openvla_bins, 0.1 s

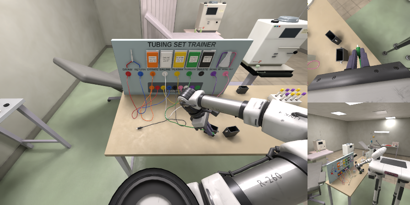R 276 142 549, 60 74 32, -45 63 -63, 11. Base. Head 0 45. Camera 626, 0 -71 -71

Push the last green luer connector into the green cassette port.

118 109 127 128 119 118 0 128 128 128 128 128
